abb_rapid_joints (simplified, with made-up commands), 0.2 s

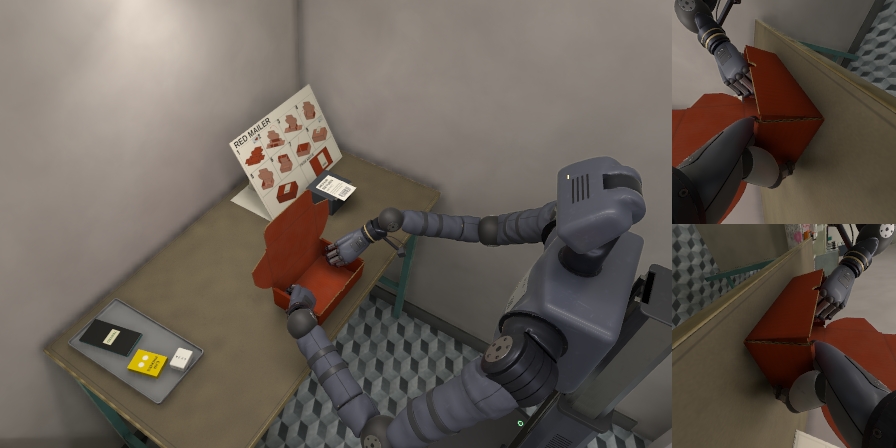R joints 34 21 -39 87 45 -50 -67, 634 -65 842, 65 -5 -76, 7 100 -1, 6, tips 15 37 123, 20 58 124, 4 59 124, -12 61 121, -28 59 109. L joints 32 29 -31 85 64 -53 -86, 640 161 843, 65 1 -76, -1 100 0, 6, tips 16 -38 123, 21 -58 125, 4 -59 125, -13 -61 121, -28 -61 109. Torso joints 703. Base. Camera 135 765 2019, 36 -59 -73, -84 -54 2
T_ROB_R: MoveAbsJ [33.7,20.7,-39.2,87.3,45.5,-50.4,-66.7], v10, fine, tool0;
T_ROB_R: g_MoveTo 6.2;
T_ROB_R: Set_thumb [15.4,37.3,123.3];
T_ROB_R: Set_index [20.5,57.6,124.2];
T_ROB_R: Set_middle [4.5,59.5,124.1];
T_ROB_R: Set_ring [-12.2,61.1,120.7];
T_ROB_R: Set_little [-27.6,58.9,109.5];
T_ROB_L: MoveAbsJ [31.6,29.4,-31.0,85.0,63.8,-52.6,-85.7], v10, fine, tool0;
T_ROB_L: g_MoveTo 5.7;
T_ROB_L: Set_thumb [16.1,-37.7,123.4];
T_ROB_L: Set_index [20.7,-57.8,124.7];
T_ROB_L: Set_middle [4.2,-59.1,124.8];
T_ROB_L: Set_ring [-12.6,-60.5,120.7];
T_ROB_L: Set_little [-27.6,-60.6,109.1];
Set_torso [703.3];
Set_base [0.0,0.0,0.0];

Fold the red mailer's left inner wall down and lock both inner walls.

T_ROB_R: MoveAbsJ [33.4,18.4,-38.3,85.7,38.8,-49.5,-61.4], v50, fine, tool0;
T_ROB_R: g_MoveTo 0.0;
T_ROB_R: Set_thumb [16.7,45.3,121.3];
T_ROB_R: Set_index [20.2,54.7,123.1];
T_ROB_R: Set_middle [4.5,58.9,123.2];
T_ROB_R: Set_ring [-12.1,61.3,120.8];
T_ROB_R: Set_little [-27.6,58.0,109.5];
T_ROB_L: MoveAbsJ [37.7,26.2,-31.7,73.2,72.3,-54.2,-99.0], v300, fine, tool0;
T_ROB_L: g_MoveTo 0.3;
T_ROB_L: Set_thumb [16.2,-46.7,120.6];
T_ROB_L: Set_index [20.3,-53.1,123.8];
T_ROB_L: Set_middle [4.3,-57.8,124.4];
T_ROB_L: Set_ring [-12.6,-60.3,120.7];
T_ROB_L: Set_little [-27.7,-60.5,109.0];
Set_base [0.1,0.0,0.0];
